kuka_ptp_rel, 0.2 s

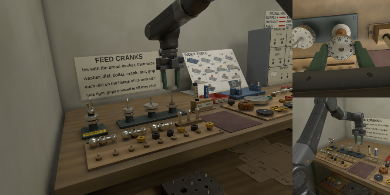R joints -10 53 50 0 78 9, 715 55 993, -1 0 -100, 3 -100 0, 49. Torso joints 466. Camera 19 415 1129, 92 -32 -22, -35 -93 -8

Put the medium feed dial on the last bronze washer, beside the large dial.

PTP_REL {A1 0.03, A2 0.15, A3 -0.04, A4 0.00, A5 -0.10, A6 -0.03}
GRIP(40.1)
